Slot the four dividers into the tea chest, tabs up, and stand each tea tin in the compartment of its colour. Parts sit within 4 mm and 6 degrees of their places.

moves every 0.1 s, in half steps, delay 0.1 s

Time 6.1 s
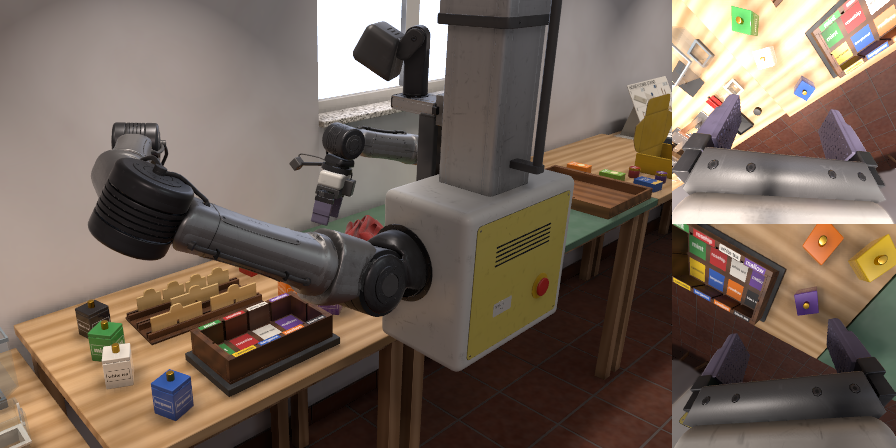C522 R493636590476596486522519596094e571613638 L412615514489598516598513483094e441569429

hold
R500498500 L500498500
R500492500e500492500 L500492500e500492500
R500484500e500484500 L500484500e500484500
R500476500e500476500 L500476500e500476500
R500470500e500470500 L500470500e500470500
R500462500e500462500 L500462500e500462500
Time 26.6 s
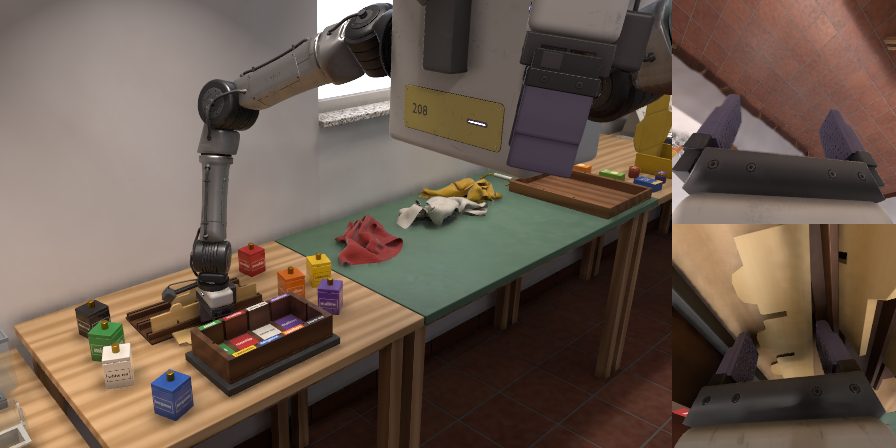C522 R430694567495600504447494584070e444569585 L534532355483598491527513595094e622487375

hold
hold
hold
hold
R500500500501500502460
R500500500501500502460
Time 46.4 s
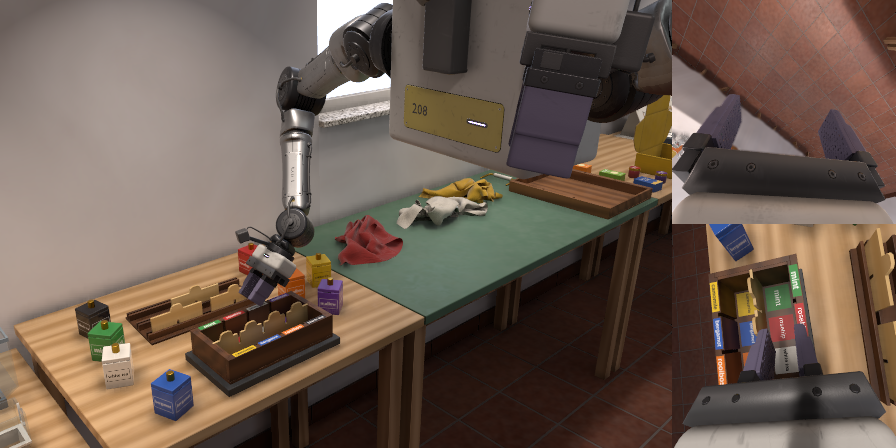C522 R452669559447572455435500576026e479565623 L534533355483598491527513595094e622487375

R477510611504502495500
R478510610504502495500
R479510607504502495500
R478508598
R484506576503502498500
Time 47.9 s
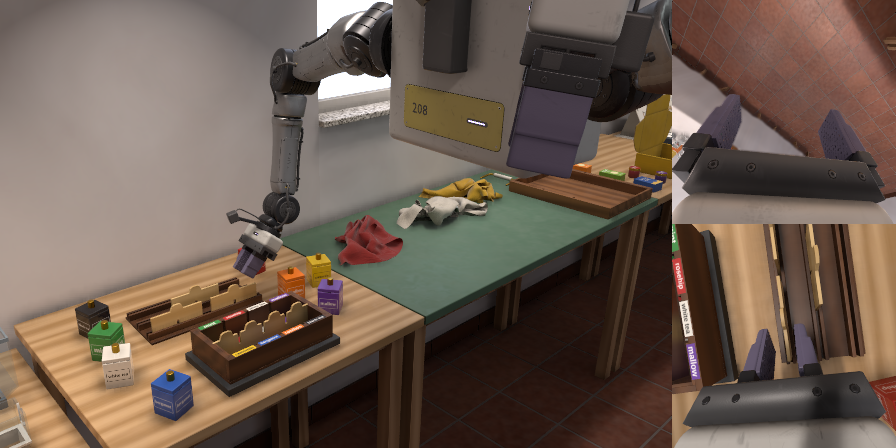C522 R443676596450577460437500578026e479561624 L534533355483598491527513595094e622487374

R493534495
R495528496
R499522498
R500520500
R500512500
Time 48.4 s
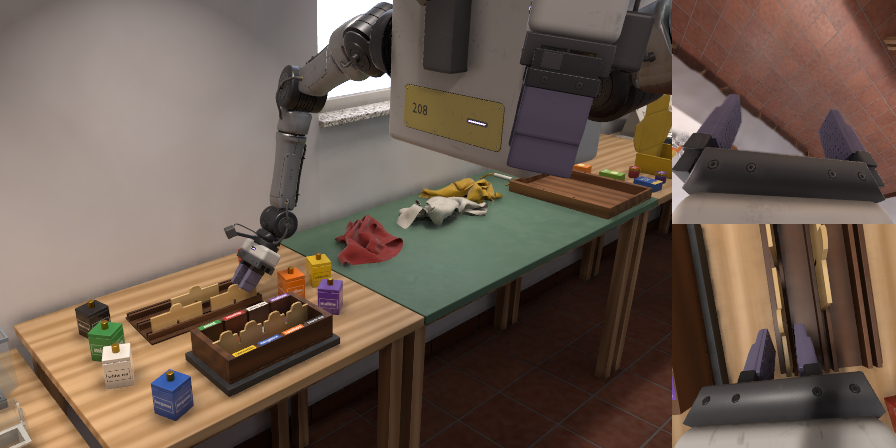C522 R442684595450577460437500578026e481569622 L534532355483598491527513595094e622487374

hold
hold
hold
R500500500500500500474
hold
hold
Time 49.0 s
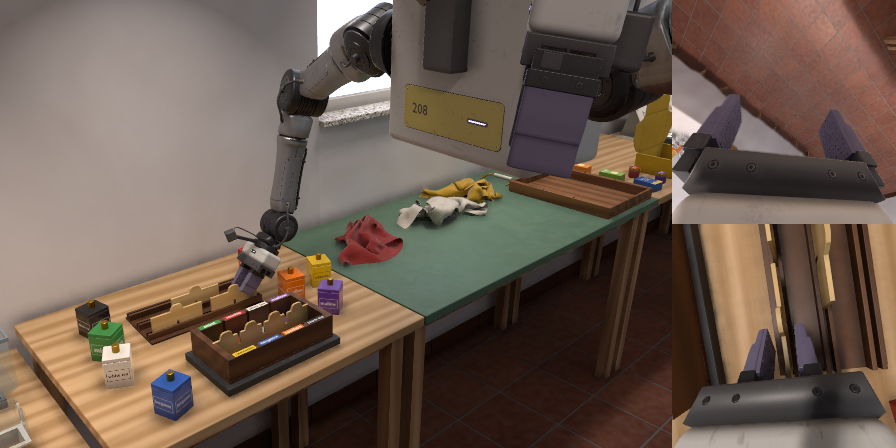C522 R442685595450577460438500578026e482570622 L534532355483598491527513595094e622487374

hold
hold
hold
hold
hold
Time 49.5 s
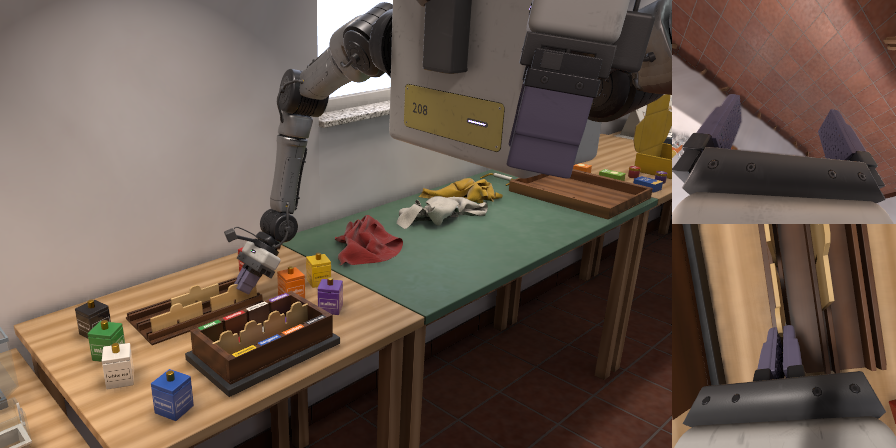C522 R442685595450577460438500578004e482570622 L534532355483598491527513595094e622487374

R500496500
R501478502
R500456500
R502438496500502500500
R507432489500508500500
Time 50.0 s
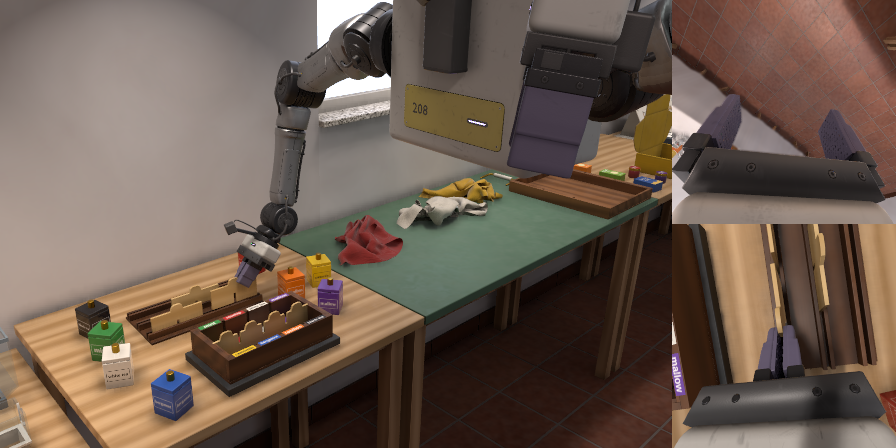C522 R442677595450577460438500579004e479561624 L534533355483598491527513595094e622487374

R513440479498520501500
R519452468498532501500
R524468465500536500500
R527478463500538500500
R527486463500540500500
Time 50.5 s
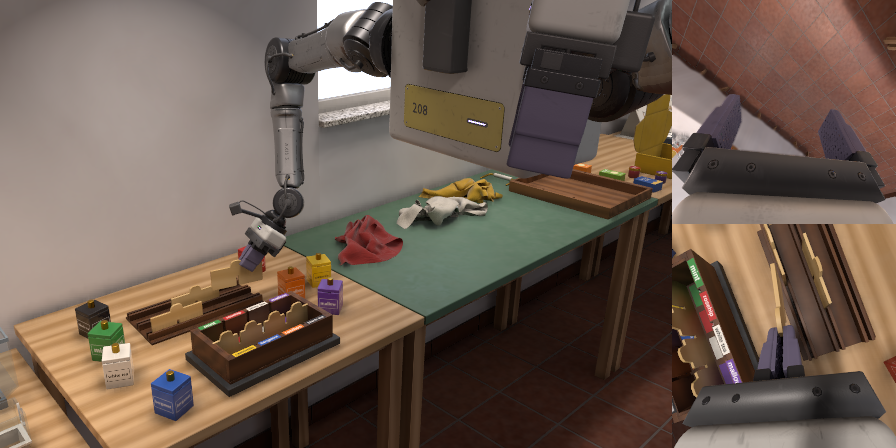C522 R447665587441577475461500592004e474552624 L534533355483598491527513595094e622487374

R527490463500540500500
R526492464500538500500
R527490466500538500500
R527490466500538500500
R527490466500538500500
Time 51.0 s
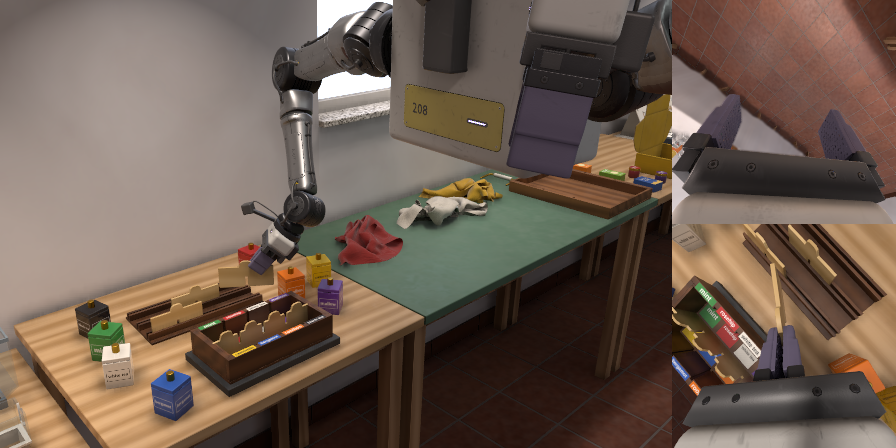C522 R454662578436577498496500600004e479559625 L534533355483598491527513595094e622487374

R527492466500538500500
R527492466500538500500
R527490466500540500500
R528490465500540500500
R528490465500538500500
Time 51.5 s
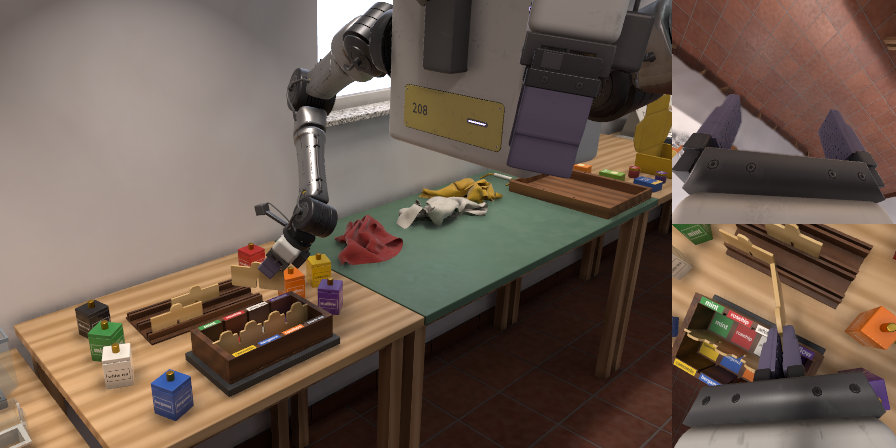C522 R461660570439577518529500596004e486570624 L534532355483598491527513595094e622487374

R529490462500538500500
R529490462501538502500
R532490460501538502500
R534492459500538500500
R533498458500538500500
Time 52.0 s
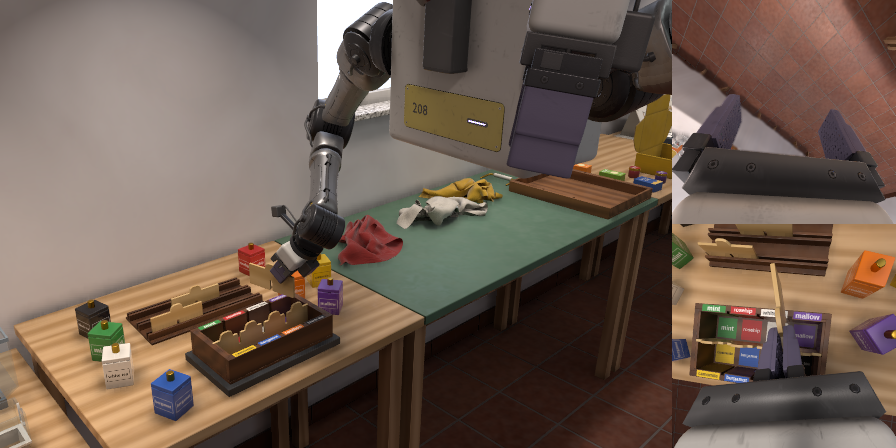C522 R470657558450577541563500578004e499591615 L534533355483598491527513595094e622487374

R529516462500530500500
R524534470500522500500
R514540485
R505536493500504500500
R500522500
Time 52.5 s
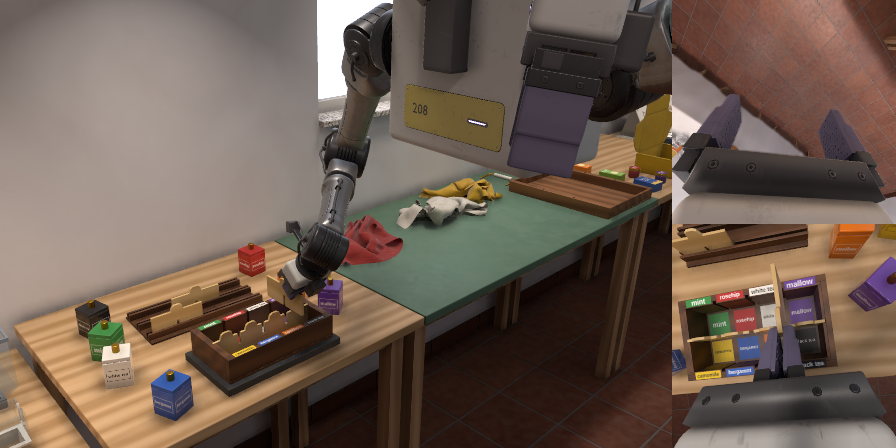C522 R475664552458577549575500566004e506602606 L534532355483598491527513595094e622487374

R500508500
hold
hold
R498500501494500497500
R499500503489500493500
R498504504
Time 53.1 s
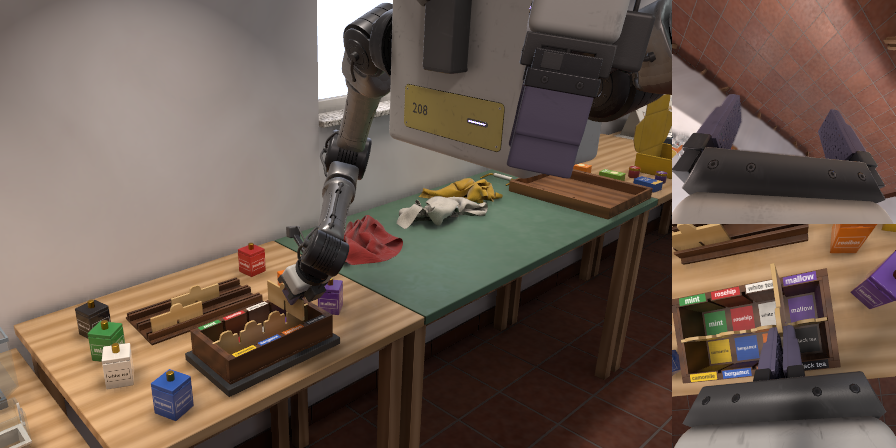C522 R475666552459578547575500566004e507602606 L534532355483598491527513595094e622487374

R499512503
R500514500
R499510503
R500506500504500502500
R502508499507500505500
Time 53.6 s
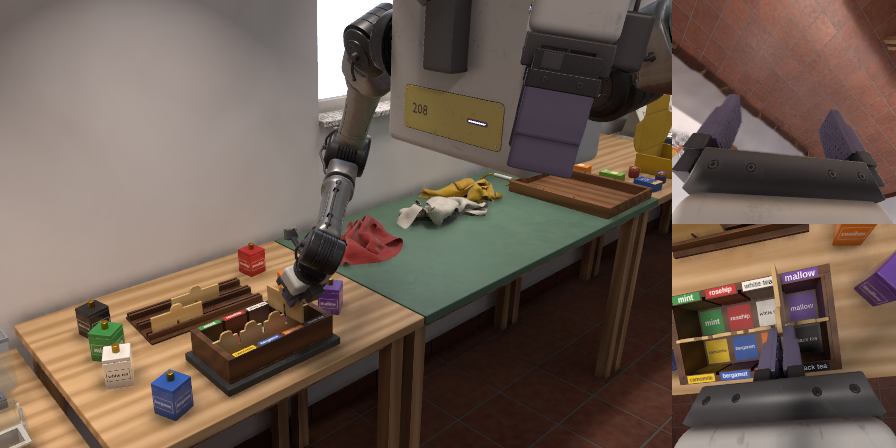C522 R475668552461580545575500566004e507602606 L534532355483598491527513595094e622487374

R502510499506500506500
R502512499505500504500
R502516499
R500522500
R500526500
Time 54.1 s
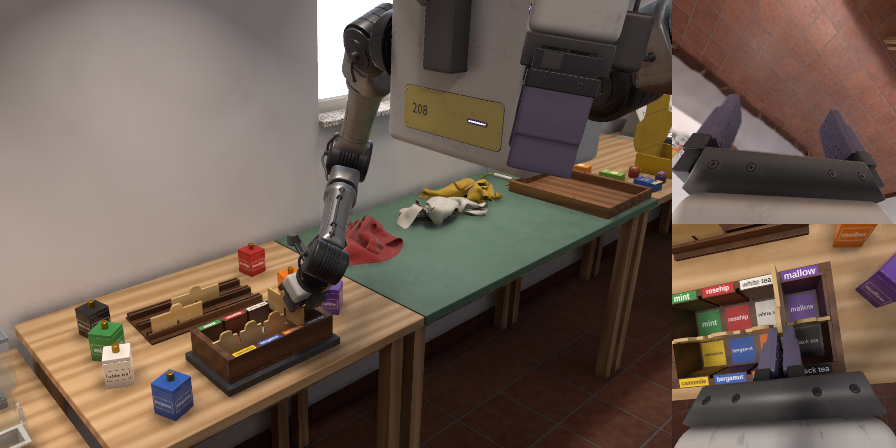C522 R475672552458577548576500566004e508604603 L534532355483598491527513595094e622487374

R500530500
R500530500
R500528500
R500520500
R500512500
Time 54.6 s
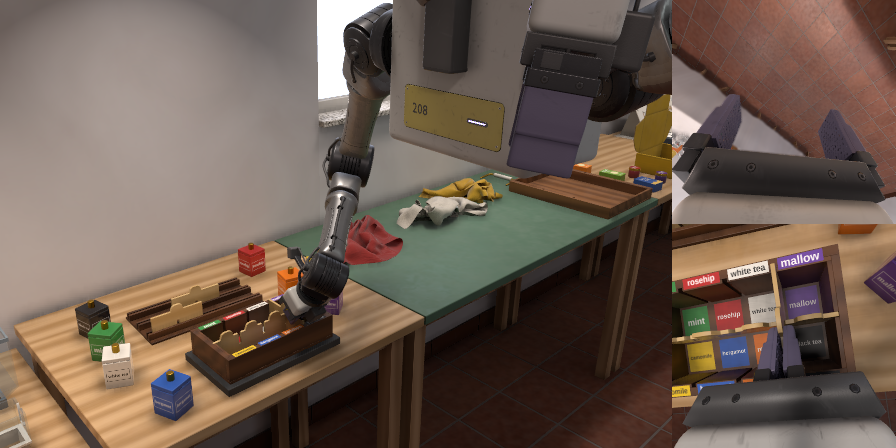C522 R475679552458577548576500566004e509606601 L534532355483598491527513595094e622487374

hold
R500502500
hold
hold
R500500500
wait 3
R500500500500500500511
hold
hold
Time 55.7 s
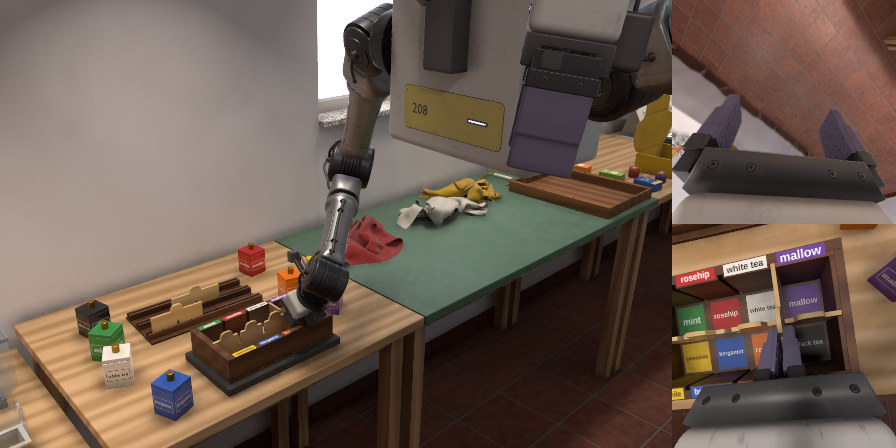C522 R475680552458577548575500566004e509607601 L534533355483598491527513595094e622487374

hold
hold
hold
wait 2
R502478496500500500511
R506456494
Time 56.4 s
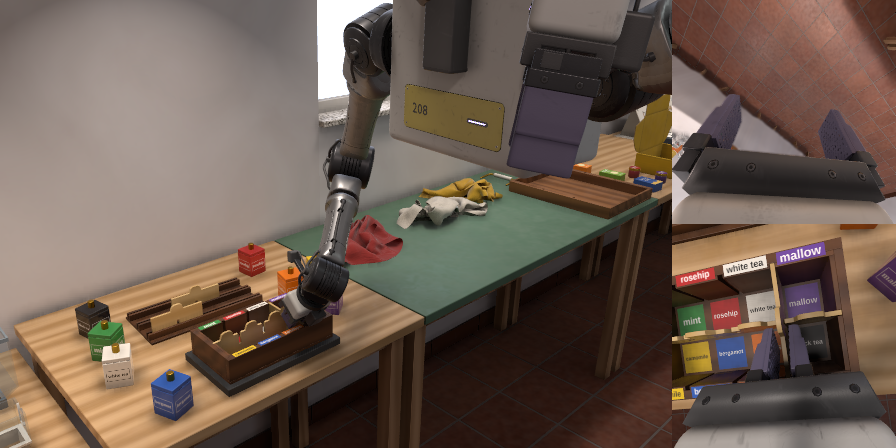C522 R475680552458577548575500566015e509606601 L534532355483598491527513595094e622487374

R501440497500496500500
R491438505500490500500
R473454521500478500500
R454474536500468500500
R445492544500462500500
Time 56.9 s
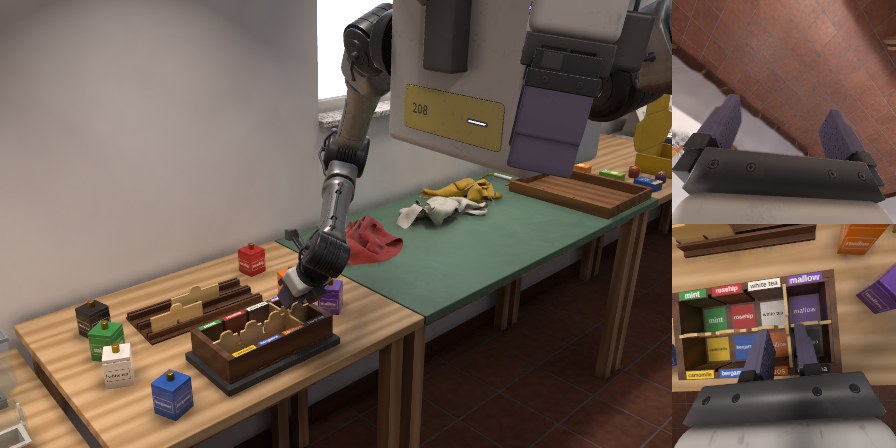C522 R474667553454577545570500572026e505600607 L534532355483598491527513595094e622487374

R445502544500462500500
R448508542500460500500
R449506539500460500500
R453506539500460500500
R454506536500462500500
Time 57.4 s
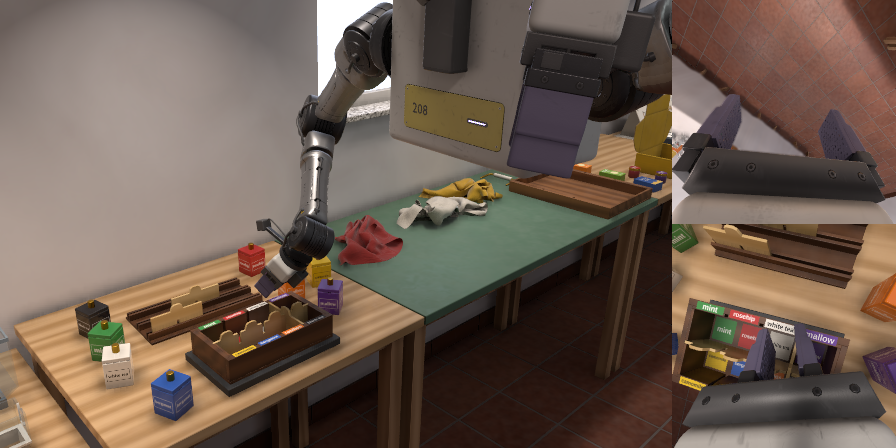C522 R459666564441577526540500592026e491583618 L534532355483598491527513595094e622487374

R454506536500462500500
R454506536500462500500
R457506537500460500500
R457506537500460500500
R456506535500462500500
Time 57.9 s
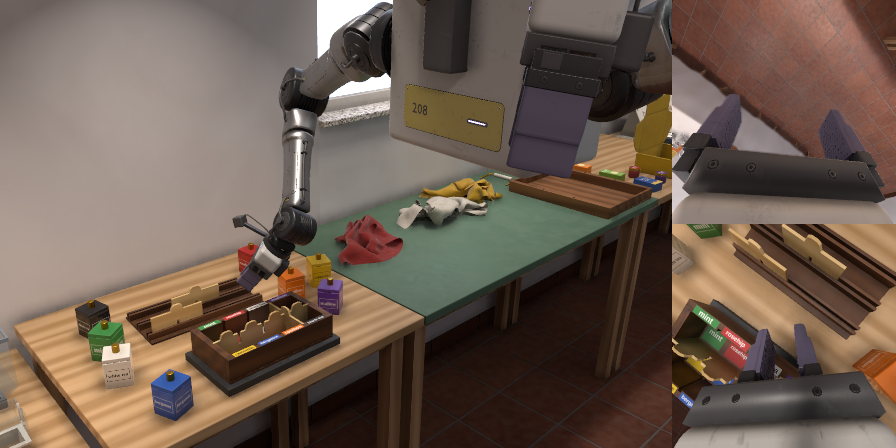C522 R446668575436577501501500600026e480566623 L534532355483598491527513595094e622487374

R454506536500462500500
R455506538500462500500
R455506538498460501500
R453506539498460501500
R453506539500462500500
